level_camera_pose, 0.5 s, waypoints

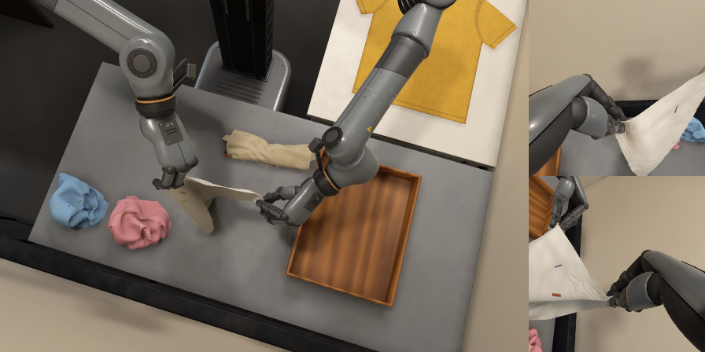R -178 720 150, -36 84 -40, 60 -11 -79, 0, tips 14 44 124, 24 51 125, 6 51 126, -13 48 121. L -2 856 116, -76 64 14, 26 10 96, 0, tips 14 -40 124, 24 -49 125, 6 -52 126, -13 -48 121. Base. Camera 1165, 0 98 20, 100 0 0
R456680287464584460560489421000t500500500i500500500m500500500r500500500 L499714279424564514526510596000t500500500i500500500m500500500r500500500 B500500500

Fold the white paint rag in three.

R455682285472592472541485410000t506529487i498483493m500490495 L502709274434574511529512595000t506470487i498517493m500511494
